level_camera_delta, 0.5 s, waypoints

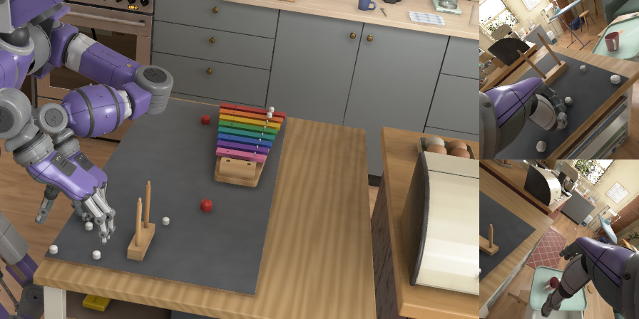R -202 670 950, 0 100 0, 99 0 -14, 96, tips 15 -12 123, 21 106 124, 4 106 125, -13 107 122. L -244 861 1268, 0 100 0, -94 0 34, 10, tips 15 -32 125, 24 -58 126, 7 -57 126, -10 -40 66. Base. Camera 1767, 6 48 88, 99 -12 0

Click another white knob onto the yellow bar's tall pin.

R500500500 L517463522500500500490t501493498i499503498m500504498r500500497 B500500500
